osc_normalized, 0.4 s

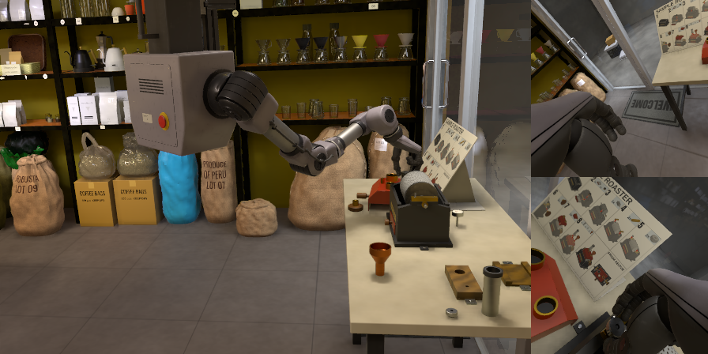R 705 -256 168, -1 0 -100, 90 -44 -1, 32, tips 15 23 124, 23 70 125, 5 70 125, -11 40 66, -27 38 59. L 496 410 345, -1 -1 -100, -100 0 1, 40, tips 15 -19 124, 23 -74 125, 5 -75 126, -13 -75 122, -34 -75 109. Base. Camera -786 -1245 662, 63 73 -27, 75 -66 -5

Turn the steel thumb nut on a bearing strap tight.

[-0.003, 0.005, 0.004, 0.008, -0.016, 1.000, 0.33, 0.000, 0.000, 0.000, 0.000, 0.000, 0.000, 0.000, 0.000, 0.000, 0.000, 0.000, 0.000, 0.000, 0.000, 0.000, 0.000, 0.000, 0.000, 0.000, 0.000, 0.000, 0.16, 0.000, 0.000, 0.000, 0.000, 0.000, 0.000, 0.000, 0.000, 0.000, 0.000, 0.000, 0.000, 0.000, 0.000, 0.000, 0.000, 0.000, 0.000]
